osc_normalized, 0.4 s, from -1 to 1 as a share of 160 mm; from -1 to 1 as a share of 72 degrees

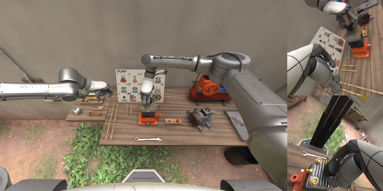R 557 -28 255, 1 -1 -100, -95 32 -1, 42, tips 14 20 134, 26 78 136, 7 78 135, -11 43 71. L 549 236 278, 0 0 -100, -61 79 0, 13, tips 16 -30 122, 18 -72 123, 7 -47 80, -11 -43 71. Base. Head 0 49. Camera 135 3 781, 66 0 -75, 0 -100 0

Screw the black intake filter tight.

[0.003, -0.003, 0.000, 0.002, -0.004, -0.581, 0.51, 0.010, 0.111, -0.030, -0.011, -0.065, -0.019, -0.006, -0.053, -0.013, 0.000, 0.000, -0.026, 0.001, -0.003, 0.000, 0.000, 0.000, 0.000, 0.73, 0.000, 0.000, 0.000, 0.000, 0.000, 0.000, 0.000, 0.000, 0.000, 0.000, 0.000, 0.000, 0.000, 0.000, 0.000, 0.000, 0.000]
